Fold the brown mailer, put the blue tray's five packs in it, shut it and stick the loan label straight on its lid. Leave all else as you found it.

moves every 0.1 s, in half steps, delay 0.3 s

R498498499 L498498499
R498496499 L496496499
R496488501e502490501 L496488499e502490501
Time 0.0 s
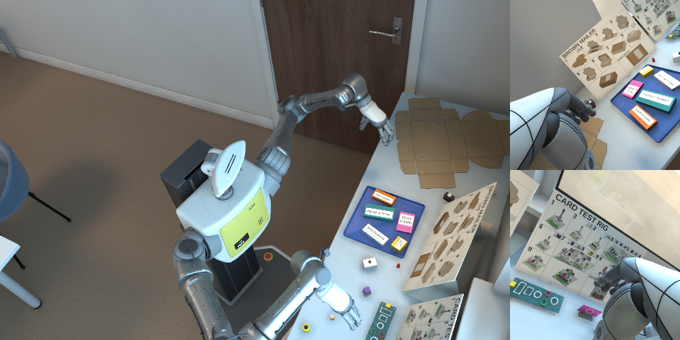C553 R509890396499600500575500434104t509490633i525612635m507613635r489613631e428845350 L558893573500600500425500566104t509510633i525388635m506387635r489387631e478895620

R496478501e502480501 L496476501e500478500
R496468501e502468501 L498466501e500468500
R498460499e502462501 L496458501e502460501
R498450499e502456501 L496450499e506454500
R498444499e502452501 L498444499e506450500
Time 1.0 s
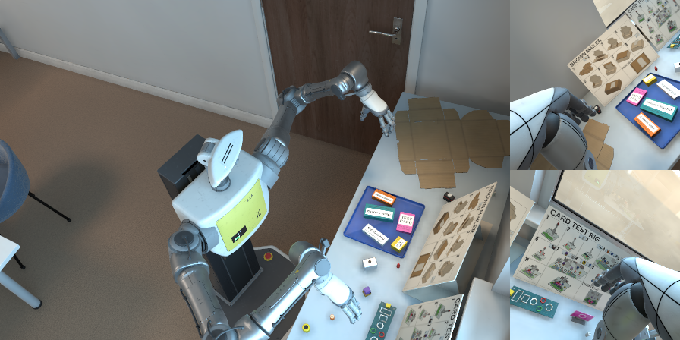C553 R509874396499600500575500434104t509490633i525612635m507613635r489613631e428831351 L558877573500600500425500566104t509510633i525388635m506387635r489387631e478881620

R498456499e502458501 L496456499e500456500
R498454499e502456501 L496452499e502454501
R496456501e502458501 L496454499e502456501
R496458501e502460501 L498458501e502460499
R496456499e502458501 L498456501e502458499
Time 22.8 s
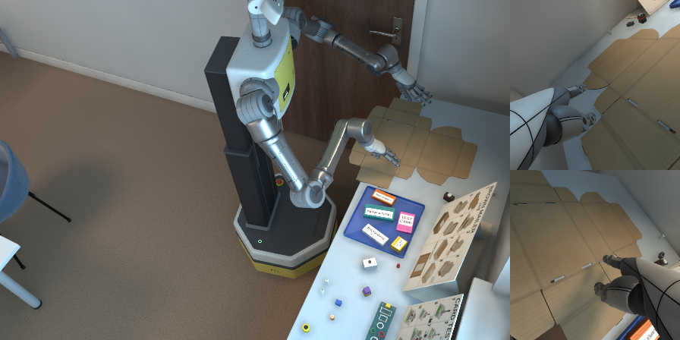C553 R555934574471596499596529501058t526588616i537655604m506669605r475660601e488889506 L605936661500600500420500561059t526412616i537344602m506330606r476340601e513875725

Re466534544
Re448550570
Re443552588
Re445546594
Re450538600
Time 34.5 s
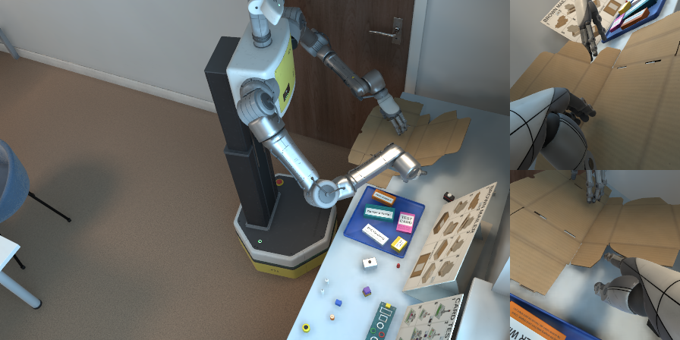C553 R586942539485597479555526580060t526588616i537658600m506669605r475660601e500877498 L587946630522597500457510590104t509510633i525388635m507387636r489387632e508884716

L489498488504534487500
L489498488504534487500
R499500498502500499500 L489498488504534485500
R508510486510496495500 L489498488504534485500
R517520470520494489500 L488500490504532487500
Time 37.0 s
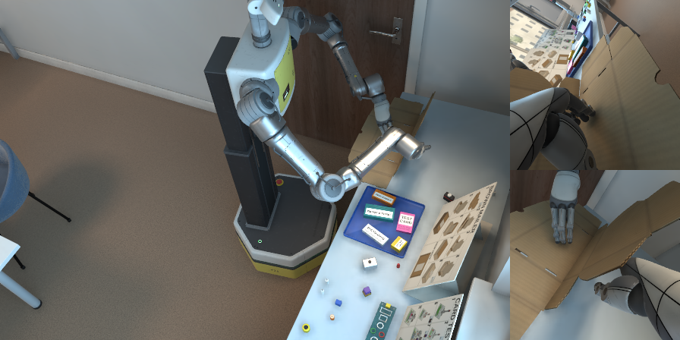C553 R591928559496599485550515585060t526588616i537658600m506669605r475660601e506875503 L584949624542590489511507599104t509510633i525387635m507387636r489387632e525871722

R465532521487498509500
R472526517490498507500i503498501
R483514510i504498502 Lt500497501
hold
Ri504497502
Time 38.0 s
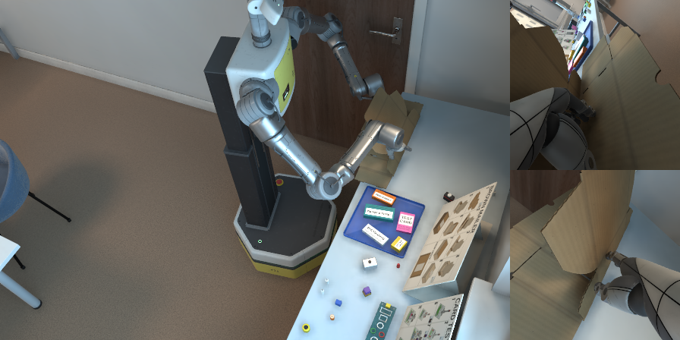C553 R577937567489594468548534581060t526588616i536659599m506669605r475660601e503881508 L584949624542590489511507599104t509511633i525388635m507387636r489387632e525871722

R511492491506498502500 Li501499500
R527486479512500501500 Lt500497501
R544486469518500497500
R555494462519500491500
R560506451521500492500i501500500
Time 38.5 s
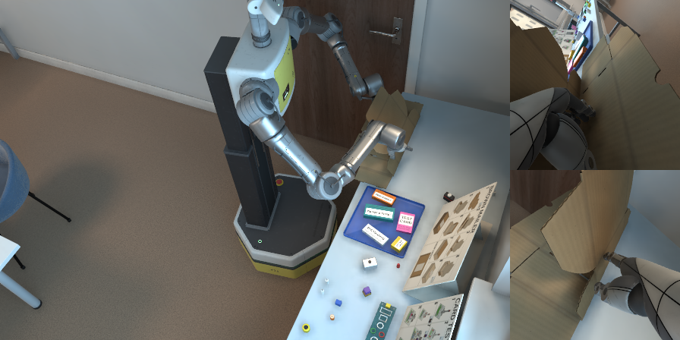C553 R578936566488595470548531582059t526588616i539656602m506669605r475660601e504880508 L584949624542590489511507599104t509510633i525387635m507387636r489387632e525871722

R559516440520500495500i500501499 Li501501501
R527518435511504499500i498501499
R488516434500508500500i497502498
R461516434495510503500
R458514436493510504500
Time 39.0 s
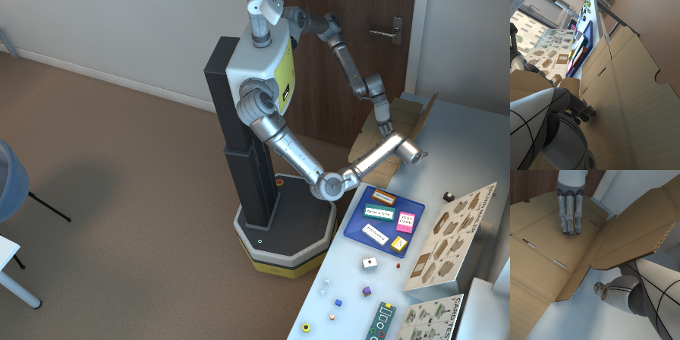C553 R593937555492599487550516585059t526588616i540656602m506669605r475660601e507876505 L584949624542590490511506599104t509510633i525387635m507387636r489387632e525871722

R460516436493510504500
R465516442493508504500
R476510462495506503500
Lt501496501
hold
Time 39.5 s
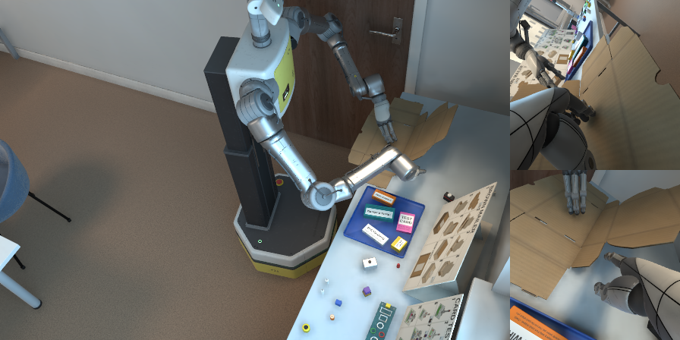C553 R584942538488598483556521580059t526588616i537658601m506669605r475660601e498877496 L584949624542590489511507599104t509511633i525388635m507387636r489387632e525871722

hold
L493492504
L491478504499500502500
R498498499 L501478498502504513500i501500500
L512488493506508523500t500502500i500499500
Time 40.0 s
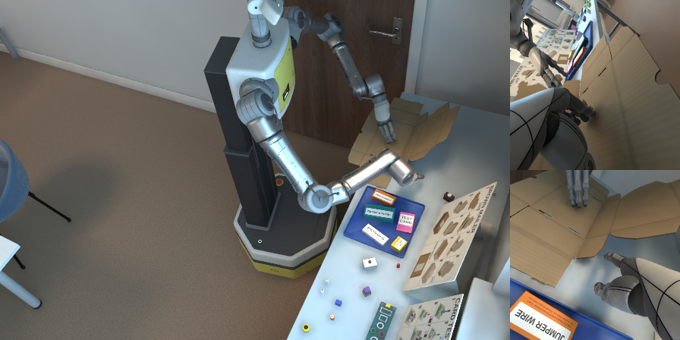C553 R582942535487597482558523579059t526588616i537658601m506669605r475660601e495877493 L584949624542590489511507599104t509510633i525388635m507387636r489387632e525871722

L522494490508510529500
L522496490508510529500t500503500i499498500
L523494492510508530500
L521494492510508530500
L522494490509510532500
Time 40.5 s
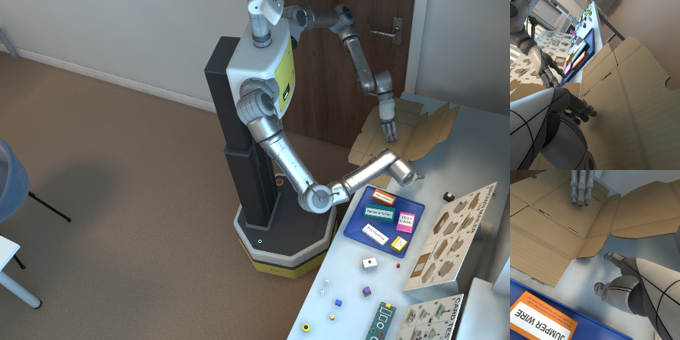C553 R582942535487597482557523579059t526588616i537658601m506669605r475660601e495877493 L586947623527596491515505599104t509509633i526388635m507387636r489387632e538861721

R495502503 L520494489508510529500
R487516517498504501500 L512504489506506521500
R478528531494506505500 L500516494
R480520527 L496518499
L496512501500500500500
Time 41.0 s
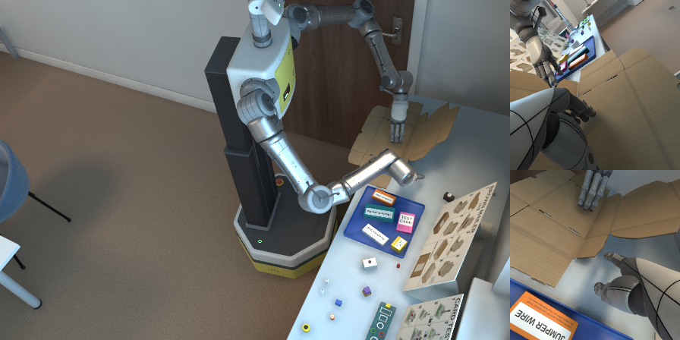C553 R582943535486597481558523578059t526588616i537658601m506669605r475660601e495877493 L591947622502600497522502598104t509510633i525389635m507387636r489387632e558848709

L496514501
R496498501 L498516499
R474480511500502500500 L498516499
R451462525 L498516501
R451462548500502500500 Lt500498501
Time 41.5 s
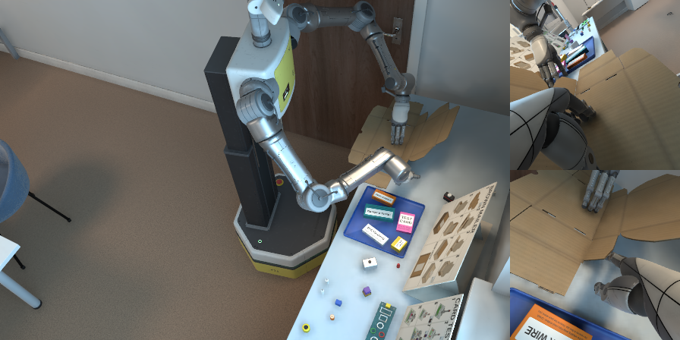C553 R579946540484597480559526576060t526588616i537658600m506669605r475660601e494880496 L591949621500600497522503597104t509511632i525389635m507387635r489387632e559850706

R463474564 Lm499499502
R470482566499502502500
R467484561 Lt500497501m499499502
R465486556i502501498 Lt500498500
R469490558502500501500 Lt500499499m498499501
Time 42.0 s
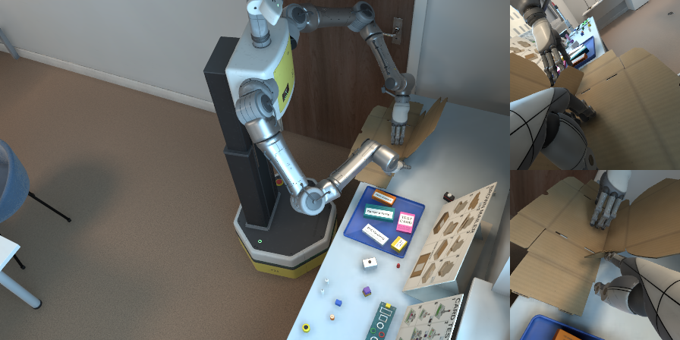C553 R569939550484597480561526575059t526588616i536657602m506669605r475660601e488882496 L591949621500600496522503597104t509512632i525389635m507388635r489387632e559850706

R481508574502502501500 Lt500500499
R496528586i500500501m501503497 Lt500502499
R518534568m501503497 Lt500503499
R534526539m500501499 Lt500503499m498498502
R528514512m500499501 Lt500503499
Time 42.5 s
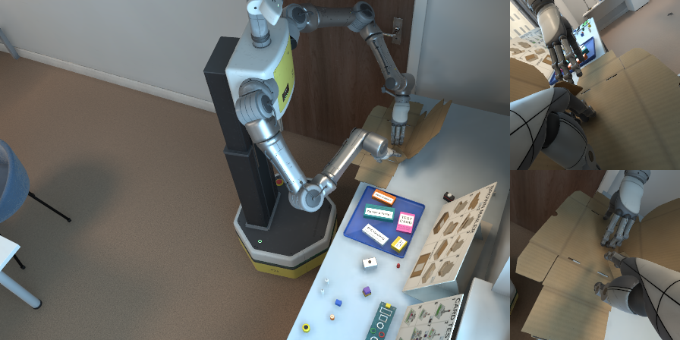C553 R562939567483597480562526574059t526588616i538658600m506668607r475660601e487887503 L591949621500600496522504597104t509511631i525389635m507388635r489387632e559850706

R506502502 Lm498498502
R478488491
R461476484r499500499 Lm498497501
R466472465
R482476449
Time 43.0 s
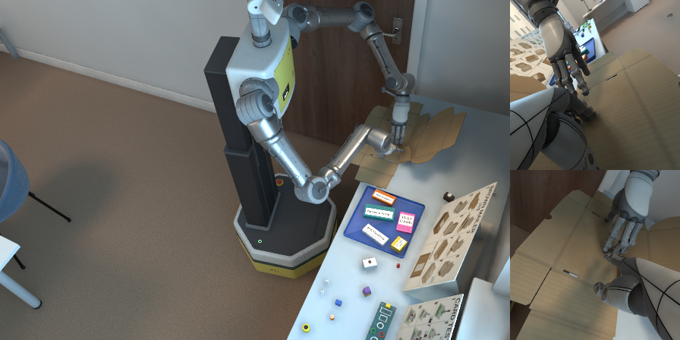C553 R566943574483596480562526574059t526588616i537658601m506669605r476660601e492889511 L591949621500600495523505597104t508513631i525389635m507388635r489387632e559850706

R493476440 Lm498497501
R488478442500502500500
R456494466501508496500m497499501
R419512493504516493500
R397522511507520490500 L496516501
